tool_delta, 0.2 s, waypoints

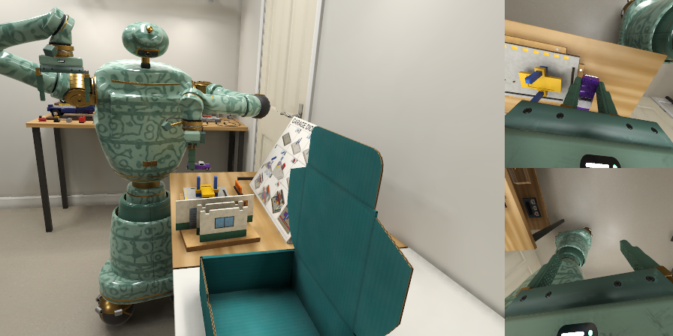R -573 114 1015, 0 100 0, -91 0 -42, 110. L -189 318 1055, -1 100 1, -21 -1 98, 29. Base. Camera 410, 2 29 96, 100 -6 0

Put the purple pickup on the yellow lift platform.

R500500500 L495491494500500519494 B500500500
